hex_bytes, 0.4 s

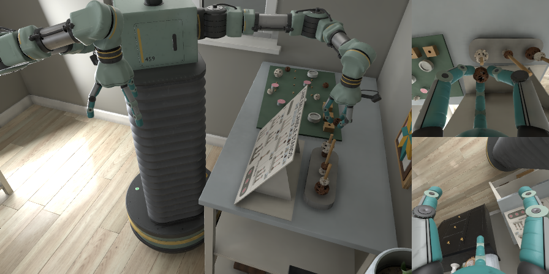R -233 487 697, 0 100 0, 97 0 26, 142, tips 0 -82 147, 71 41 147, -71 41 147. L 457 658 864, 0 100 0, 15 0 -99, 25, tips 0 23 146, 18 -10 146, -16 -9 146. Base. Camera 857, 0 65 76, 100 0 0

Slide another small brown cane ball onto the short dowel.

8068037FD8008008000008008008008008008008008008007FB80B830800800800EDA800800800800800800800800800800800800
